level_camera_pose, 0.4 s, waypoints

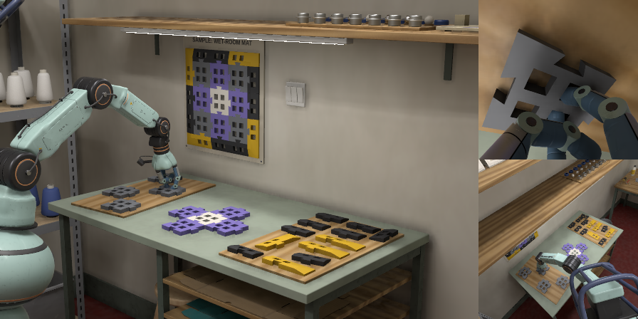R -270 723 2601, 14 98 16, 59 -21 78, 20, tips 0 28 103, 13 4 147, -12 4 147. Base. Camera 749, 0 23 97, 100 0 0
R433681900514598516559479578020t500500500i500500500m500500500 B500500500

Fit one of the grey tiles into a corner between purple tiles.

R433678900514598517559479578006t500499498i484499493m517499492 B500501500
